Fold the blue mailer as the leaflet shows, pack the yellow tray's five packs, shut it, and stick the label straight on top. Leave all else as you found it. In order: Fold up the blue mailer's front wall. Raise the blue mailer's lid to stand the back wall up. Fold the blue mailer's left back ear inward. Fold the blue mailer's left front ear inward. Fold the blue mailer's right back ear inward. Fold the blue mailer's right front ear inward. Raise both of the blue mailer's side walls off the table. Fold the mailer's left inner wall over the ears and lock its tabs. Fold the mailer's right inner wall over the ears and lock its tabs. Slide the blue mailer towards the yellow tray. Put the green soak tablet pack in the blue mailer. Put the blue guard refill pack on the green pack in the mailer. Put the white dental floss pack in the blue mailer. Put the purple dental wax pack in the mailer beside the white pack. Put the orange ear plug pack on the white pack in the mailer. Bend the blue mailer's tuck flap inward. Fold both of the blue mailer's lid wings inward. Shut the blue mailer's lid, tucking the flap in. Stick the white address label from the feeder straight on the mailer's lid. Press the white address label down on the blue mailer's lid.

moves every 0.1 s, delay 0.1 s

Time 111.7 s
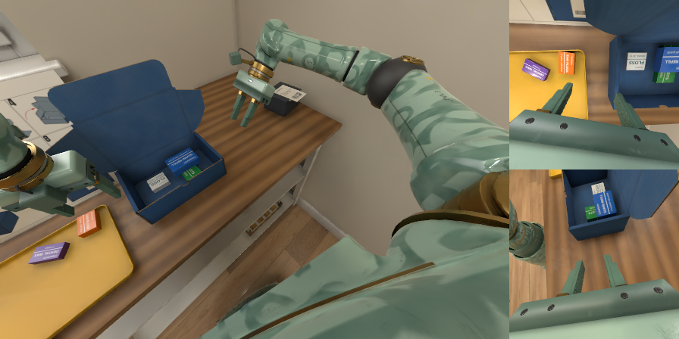C553 R490583353455580460433500574037e573543331 L416584286495599511589499545077e379536223

L453505473499513500500
L450505473499512500504
L449504472500512500500
L452504474500512501500
L471502484500507501500
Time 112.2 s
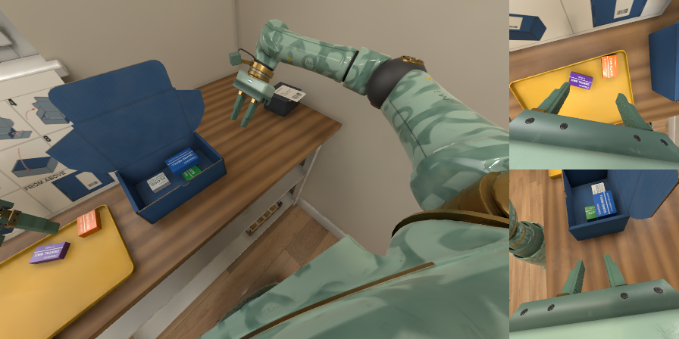C553 R490583353455580460433500574037e573543331 L389586271498599512598499522085e374540196

L491500495
hold
hold
L500500499
hold
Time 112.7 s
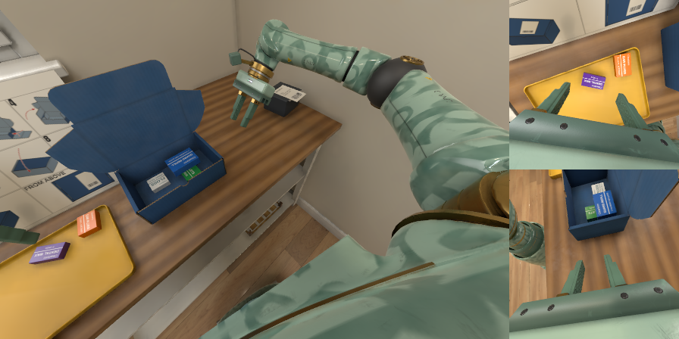C553 R490583353455580460433500574037e573543331 L385587269498599512598500518085e374540190

hold
hold
L501520500500500500497
L501540501500500500497
L501542500
L501533499
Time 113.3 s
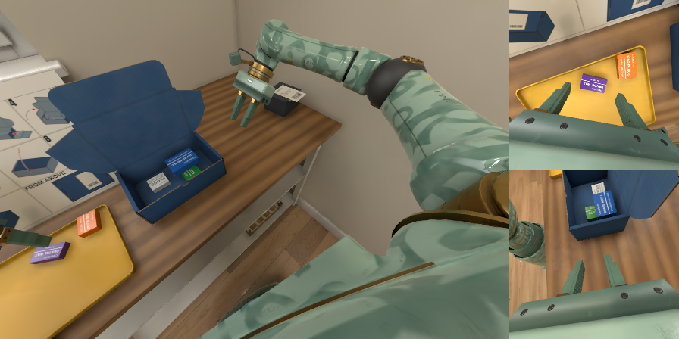C553 R490583353455580460433500574037e573543331 L385598269498599512598499518082e374545190

L501523499
L500515499
L500511500
L500508500
L500504500
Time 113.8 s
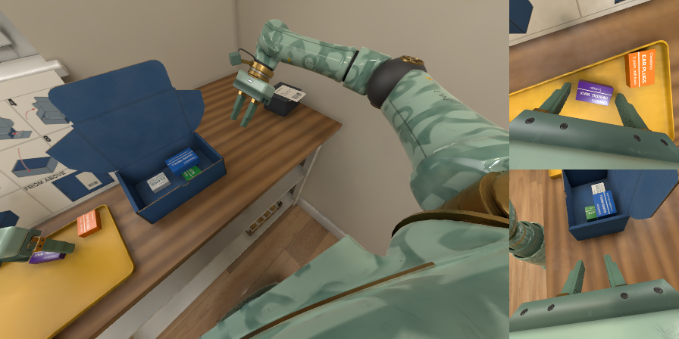C553 R490583353455580460433500574037e573543331 L385608269498599512598499518082e375548190

hold
hold
L501500499500500500473
hold
hold
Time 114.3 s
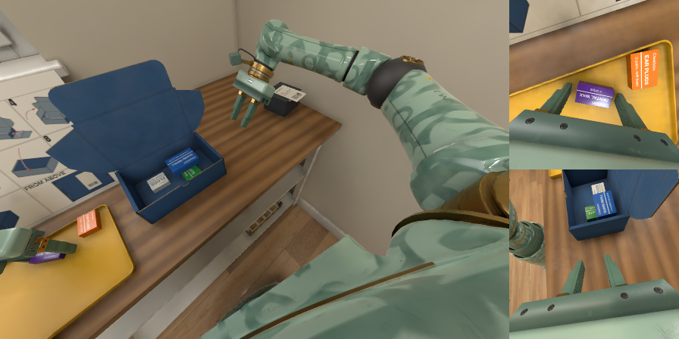C553 R490583353455580460433500574037e573543331 L385609269498599512598500518064e375548191

hold
hold
L500499500500500500495
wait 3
L501484500
L501467500
L500455500500496500500
